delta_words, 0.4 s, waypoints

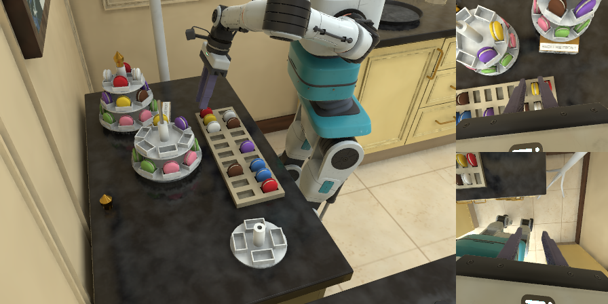R 98 458 1316, 0 100 0, -10 0 99, 50. L -85 604 967, -30 95 -10, -30 0 95, 31. Base. Camera 707, 0 64 77, 100 1 0

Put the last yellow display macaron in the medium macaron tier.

R right 0 L right 26 down 33 away 12 tipaway 0
